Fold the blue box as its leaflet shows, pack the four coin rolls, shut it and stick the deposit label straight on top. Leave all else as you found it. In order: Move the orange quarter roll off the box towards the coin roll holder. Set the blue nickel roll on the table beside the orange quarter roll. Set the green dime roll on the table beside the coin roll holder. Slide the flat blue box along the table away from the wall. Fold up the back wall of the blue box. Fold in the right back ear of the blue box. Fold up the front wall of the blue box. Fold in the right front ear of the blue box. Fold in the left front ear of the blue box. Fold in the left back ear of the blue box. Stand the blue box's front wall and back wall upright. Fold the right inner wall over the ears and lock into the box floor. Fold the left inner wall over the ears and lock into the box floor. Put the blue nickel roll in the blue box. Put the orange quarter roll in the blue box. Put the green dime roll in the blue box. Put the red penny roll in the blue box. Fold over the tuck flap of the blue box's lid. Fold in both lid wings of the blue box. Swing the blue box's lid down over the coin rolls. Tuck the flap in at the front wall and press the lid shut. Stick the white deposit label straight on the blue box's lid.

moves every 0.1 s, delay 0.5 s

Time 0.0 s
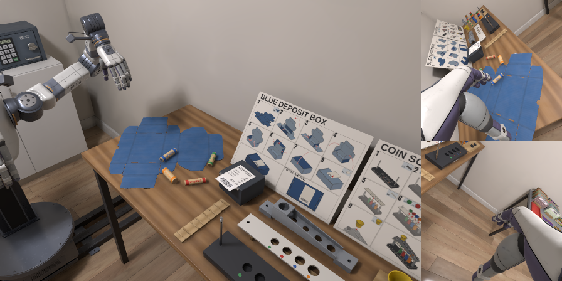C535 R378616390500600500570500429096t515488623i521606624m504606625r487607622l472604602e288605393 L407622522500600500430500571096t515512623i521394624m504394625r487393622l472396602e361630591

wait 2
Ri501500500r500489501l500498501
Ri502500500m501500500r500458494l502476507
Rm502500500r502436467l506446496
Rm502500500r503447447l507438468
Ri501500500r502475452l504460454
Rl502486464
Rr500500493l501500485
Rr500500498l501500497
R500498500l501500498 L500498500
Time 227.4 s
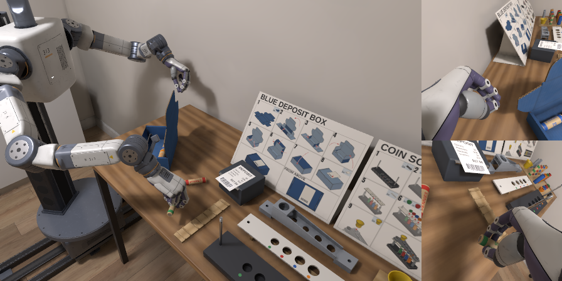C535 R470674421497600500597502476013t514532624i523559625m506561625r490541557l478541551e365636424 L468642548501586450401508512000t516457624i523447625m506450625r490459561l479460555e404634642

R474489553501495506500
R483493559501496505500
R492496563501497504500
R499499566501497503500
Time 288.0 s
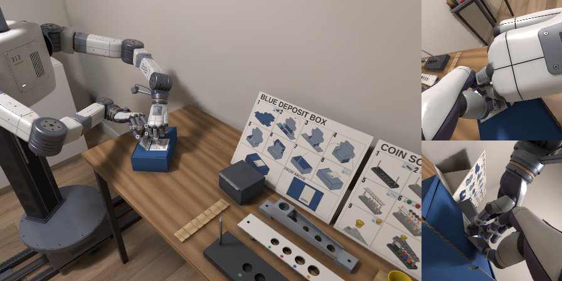C535 R437666493547564439577437493019t515526624i523561625m506559624r490541559l478540554e375633445 L448670496500600499506501600000t515456624i524450625m506448624r489457556l478458551e412616591

R499502501t500502500i501504501m501509502r500500502l501500501
R499502501t499503500m501508502
R498502501t499503500
R498502501m500506502l500499501
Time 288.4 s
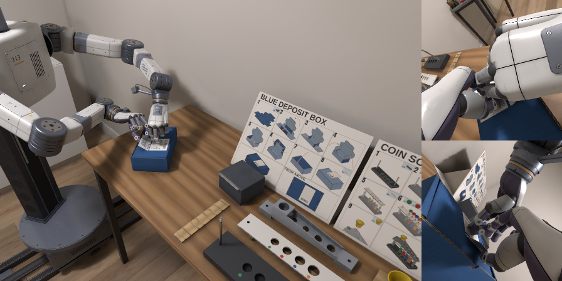C535 R437666493547564439577437493025t515522624i524563625m506561624r490541564l478540558e375633445 L448670496500600499506501600000t515456624i524450625m506448624r489457556l478458551e412616591

R499502501t499502500i500499500
Ri499498500 L499506501
Rm500502501
Rt500502500m501501501
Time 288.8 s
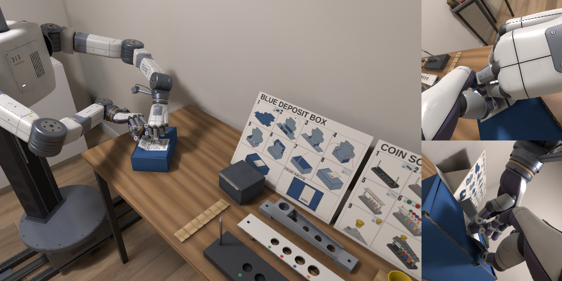C535 R436667493547564439577437493026t515525624i524566625m506565625r490541566l479540559e374633445 L448670496500600499506501600000t515456624i524450625m506448624r489457556l478458551e412616591

Rt500502500i500499500m501500501
R496500500500499501500m501499500e501496497
R486500500501497501500t500501500e496501492
R479498495501494501500m500498499e488507481
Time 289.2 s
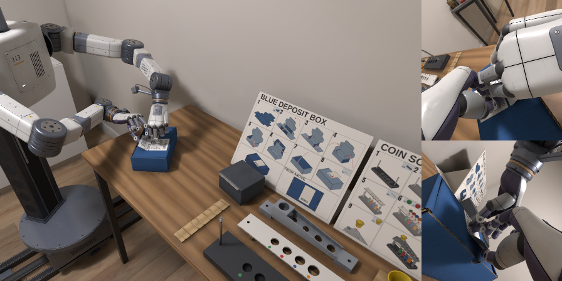C535 R435667493547564439577437493025t515527624i524565626m506568626r490541566l479539560e374634445 L448670496500600499506501600000t515456624i524450625m506448624r489457556l478458551e412616591

R478493486502492501500m499497499e484504469
R482485474502492501500 L499502501
R488479462502493501500 L499495501
R493476453501495501500e474474446 L493490498e502490502
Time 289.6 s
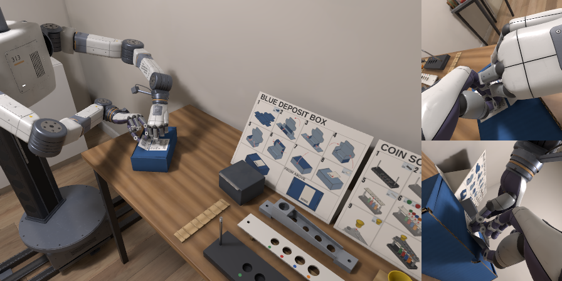C535 R433667493548564441578437494022t515529624i524564626m507568627r490541566l479539560e374633444 L448670496500600499506501600000t514456624i524450625m506448624r489457556l478458551e412616591

R497474447501497501500e470470448 L481487491
R500473444e467468451 L472493488
R502474442e462471455 L471504489
R502480455e468478467 L479512492
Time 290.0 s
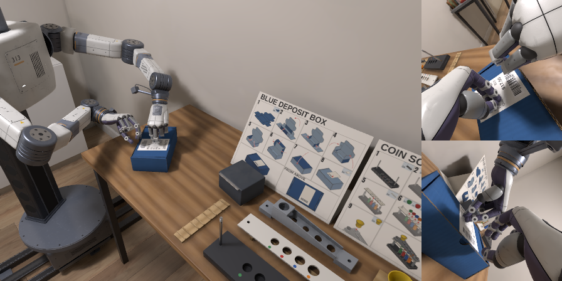C535 R426663487553566447578438501021t515529624i524564626m506565626r490541566l479539560e366631428 L447670496500600500506500600000t515456624i524450625m506448624r489457556l478458551e412616591

R501490477 L489516496
L496513499
Lt501498499i499502499m500501500
Lt501494498i499503499m500502499r500501501l501501501
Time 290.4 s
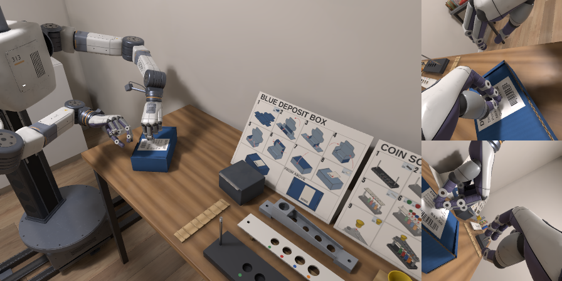C535 R425651462554568450579439503021t515529624i524564626m506565626r490541566l479539560e353619407 L438667493500600500506500600000t515456624i524450625m506448624r489457556l478458551e412613592

Lt502491497i498505498m500504498r500500501
Ll501500500
R501500500 L501503501r500499499
L502492502l500499499
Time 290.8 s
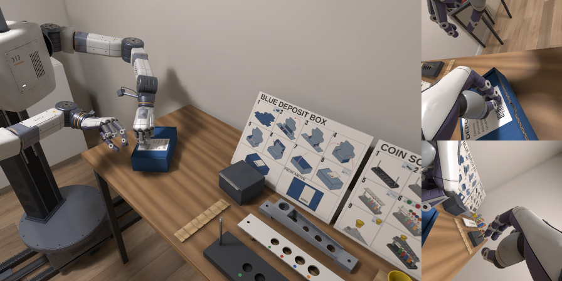C535 R425648456554568450579439503021t515529624i524564626m506565626r490541566l479539560e348616403 L435671491500600499506501600000t514456624i524450625m506448624r489457556l478458551e412615592

L505479505i499505498
L513470516t501496498i500501499m500500499r500501502l500501501
L521471529t501507500i501492500m500493500r500503504l501502505
L530475541t500514501i501487501m500488501r500502506l501502507
L536476548t500514501i501491500m500489501l501502506e496488526
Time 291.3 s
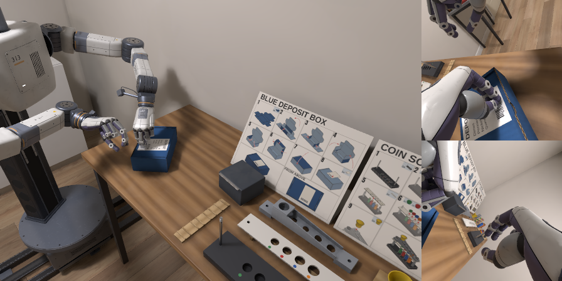C535 R426649456554568450579439503021t515529624i524564626m506565626r490541566l479539560e349616403 L435669492500600500506500600000t514456624i523450625m506448624r490457556l478458551e412614592

L538478550i499492500r500500503e496488523
L536478547r500500502l500500502e496488519
L523486530i499497500r500500502l500500502e497494511
L508495511r500500502
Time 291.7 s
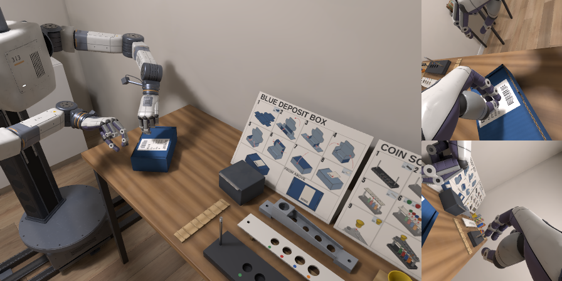C535 R425648456554568450579439503021t515529624i524564626m506565626r490541566l479539560e349616403 L443658502500600500506500600003t515461624i524444625m506443624r490459560l479460555e411610599

L501500501r500500502
hold
Lr500500501
hold
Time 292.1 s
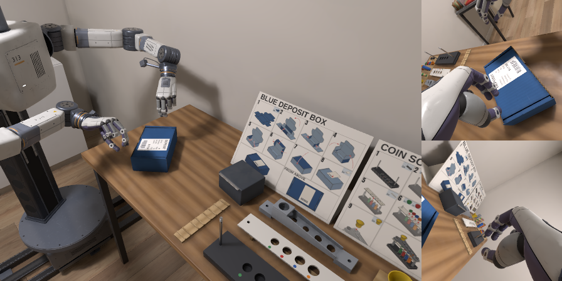C535 R426648456554568450579439503021t515529624i524564626m506565626r490541566l479539560e349616403 L456650520500600499506501600019t515470624i523436625m506436625r490459564l478461559e410606607

hold
L499500500
hold
hold
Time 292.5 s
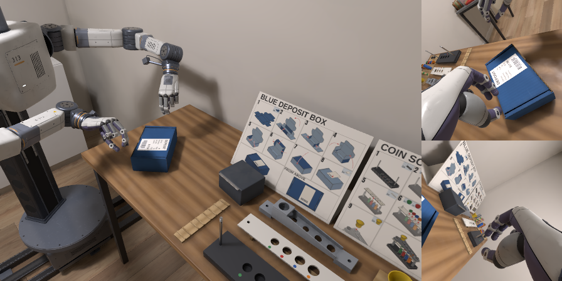C535 R426648456554568450579439503021t515529624i524564626m506565626r490541566l479539560e349616403 L457650520500600500506500600020t515470624i524436625m506436625r490459565l478461560e410606607

hold
hold
hold
hold
hold
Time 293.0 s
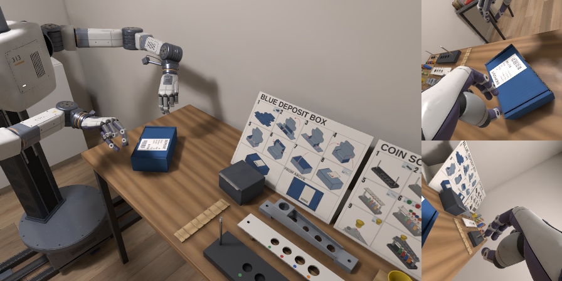C535 R426648456554568450579439503021t515529624i524564626m506565626r490541566l479539560e349616403 L456650520500600500506500600020t515470624i524436625m506436625r490459566l478461560e410606607

hold
hold
hold
hold
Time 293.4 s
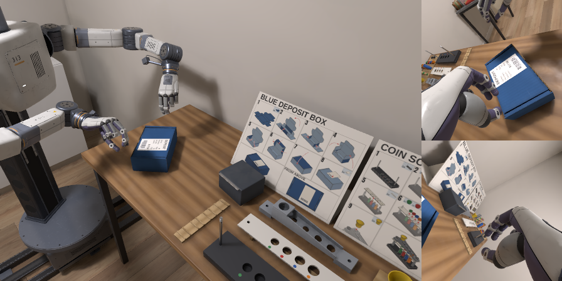C535 R426648456554568450579439503021t515529624i524564626m506565626r490541566l479539560e349616403 L456650521500600500506500600020t515470624i524436625m506436625r490459566l478461560e410606607

hold
hold
hold
hold
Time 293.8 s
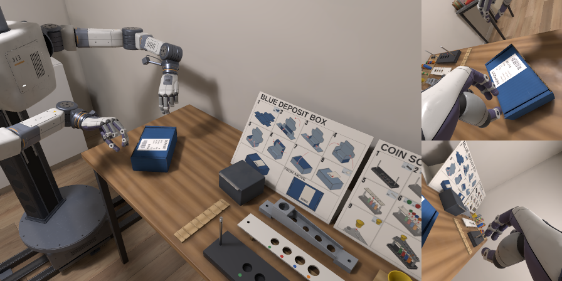C535 R426648456554568450579439503021t515529624i524564626m506565626r490541566l479539560e349616403 L456650521500600500506500600020t515470624i524436625m506436625r490459566l478461560e410606607

done
